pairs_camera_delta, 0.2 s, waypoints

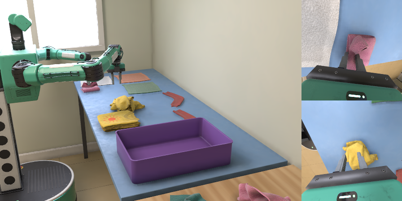R -221 -119 2054, 2 94 34, 95 -13 29, 35. L -474 -127 2425, 14 99 -3, 30 -8 -95, 24. Base. Camera 740, -2 -94 -34

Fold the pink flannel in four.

R: position x=+0 y=+0 z=+0 rotation rx=+0.1 ry=+0.0 rz=+0.0 | L: position x=-4 y=-5 z=+10 rotation rx=+4.2 ry=-0.6 rz=+1.4 | base forward=+0 left=+0 turn_left=+0.0
